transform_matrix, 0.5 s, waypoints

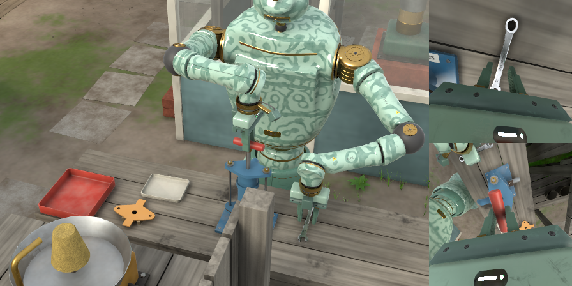R 531 20 315, -1 1 -100, 99 -11 -2, 21. L 469 197 24, -1 0 -100, -2 100 0, 34. Base. Camera 1803 386 1316, -75 -28 -60, -33 94 -2
right matrix: 0.109 0.994 -0.015 0.531 0.994 -0.109 0.007 0.020 0.005 -0.015 -1.000 0.315; gripper: 0.021
left matrix: -1.000 -0.016 -0.012 0.469 -0.016 1.000 0.000 0.197 0.012 0.000 -1.000 0.024; gripper: 0.034
base: 0.000 0.000 0.000

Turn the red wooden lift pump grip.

right matrix: 0.799 0.602 -0.014 0.531 0.602 -0.799 0.004 0.019 -0.008 -0.011 -1.000 0.315; gripper: 0.016
left matrix: -0.890 0.456 -0.009 0.491 0.455 0.887 -0.084 0.195 -0.030 -0.079 -0.996 0.134
